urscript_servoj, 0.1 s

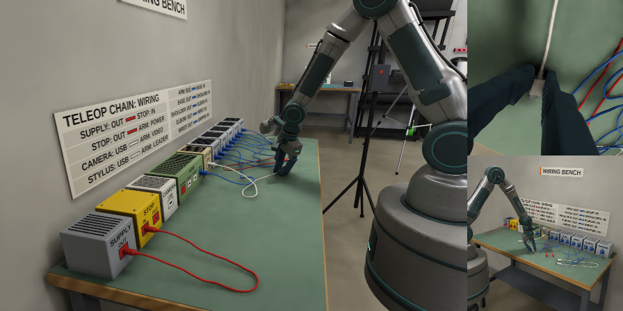R joints 11 28 125 -21 13 129, 516 -120 832, 24 -13 -96, 83 -48 28, 16. Torso joints 117. Base. Camera 186 811 1239, 46 -82 -34, -87 -49 0
servoj([0.2000, 0.4819, 2.1751, -0.3750, 0.2321, 2.2456])
rq_move(208)
set_torso([0.117])
set_base([0.000, 0.000, 0.0000])

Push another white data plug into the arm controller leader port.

servoj([0.2006, 0.4874, 2.1767, -0.3910, 0.2228, 2.2611])
rq_move(255)
